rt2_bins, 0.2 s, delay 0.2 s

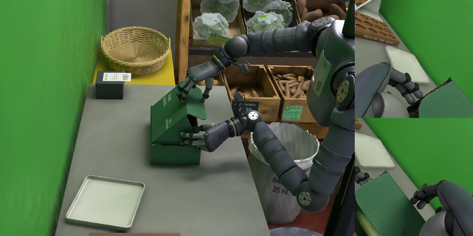R 520 -9 193, 24 3 -97, 86 46 23, 65, tips 15 7 124, 23 88 125, 6 87 125, -10 40 66, -22 39 60. L 536 100 120, 93 -25 -26, -26 -97 0, 16, tips 15 -30 124, 24 -61 126, 6 -60 125, -10 -42 57, -22 -41 51. Base. Camera 545 1364 954, 1 -85 -52, -100 -5 5

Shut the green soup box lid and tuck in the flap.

0 128 128 128 128 128 128 85 128 128 128 129 127 129 128 128 128 128 128 128 128 128 128 118 150 134 148 142 106 177 128 128 128 128 128 128 128 128 128 128 128 129 129 129 130 128 128 128
